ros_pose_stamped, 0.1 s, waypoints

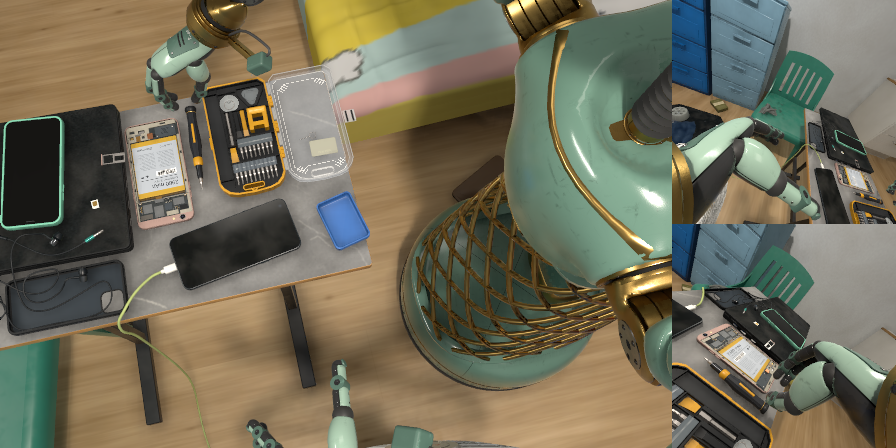R 498 -252 70, 9 14 -99, 100 -2 9, 16, tips 13 24 104, 20 53 105, 5 53 105. L 425 165 212, 19 -87 -45, -88 -35 32, 81, tips 13 10 103, 18 -89 104, 3 -89 105. Camera 398 200 853, -7 -29 -95, -97 22 0
right_pose: {position: {x: 0.4977, y: -0.2515, z: 0.0701}, orientation: {x: -0.711, y: -0.699, z: -0.081, w: 0.019}}
right_gripper: {position: 0.0161}
right_thumb: {thumb_x: 0.0128, thumb_y: 0.0243, thumb_z: 0.1043}
right_index: {index_x: 0.0199, index_y: 0.0529, index_z: 0.1049}
right_middle: {middle_x: 0.0052, middle_y: 0.0531, middle_z: 0.1050}
left_pose: {position: {x: 0.4252, y: 0.1655, z: 0.2119}, orientation: {x: 0.748, y: -0.407, z: 0.341, w: 0.398}}
left_gripper: {position: 0.0806}
left_thumb: {thumb_x: 0.0127, thumb_y: 0.0103, thumb_z: 0.1033}
left_index: {index_x: 0.0178, index_y: -0.0890, index_z: 0.1043}
left_middle: {middle_x: 0.0034, middle_y: -0.0895, middle_z: 0.1053}

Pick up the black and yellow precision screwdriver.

right_pose: {position: {x: 0.4983, y: -0.2515, z: 0.0538}, orientation: {x: -0.712, y: -0.699, z: -0.063, w: 0.032}}
right_gripper: {position: 0.0023}
right_thumb: {thumb_x: 0.0131, thumb_y: 0.0311, thumb_z: 0.1029}
right_index: {index_x: 0.0196, index_y: 0.0501, index_z: 0.1045}
right_middle: {middle_x: 0.0052, middle_y: 0.0497, middle_z: 0.1035}
left_pose: {position: {x: 0.4259, y: 0.1653, z: 0.2124}, orientation: {x: 0.747, y: -0.407, z: 0.342, w: 0.399}}
